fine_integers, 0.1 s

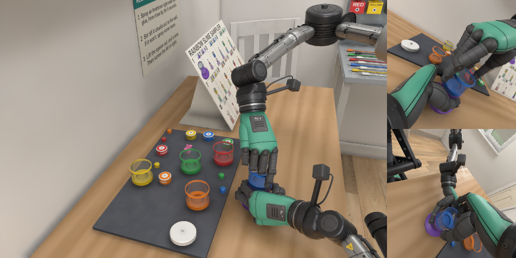R 440 -102 96, 1 0 -100, -19 98 -1, 46, tips 15 5 125, 15 89 126, 6 43 74, -10 40 66, -22 39 59. L 445 -114 39, 9 -93 -36, -99 -10 2, 40, tips 14 -16 124, 24 -69 125, 6 -74 125, -10 -44 55, -22 -42 51. Base. Camera 536 456 558, 9 -84 -53, -100 -7 -4
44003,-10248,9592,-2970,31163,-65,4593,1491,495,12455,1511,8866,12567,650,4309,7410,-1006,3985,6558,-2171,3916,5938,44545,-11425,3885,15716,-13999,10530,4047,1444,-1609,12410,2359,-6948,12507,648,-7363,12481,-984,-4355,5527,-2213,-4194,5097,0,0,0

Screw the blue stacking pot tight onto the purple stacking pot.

43964,-10166,9655,-10187,29679,-79,4603,1493,432,12453,1513,8868,12566,651,4310,7420,-1009,3989,6574,-2153,3874,5902,44533,-11461,3892,15698,-13980,10532,2540,1744,-4107,11910,2208,-5715,12195,605,-6157,12155,-992,-4358,5504,-2179,-4194,5105,-5,-13,-5
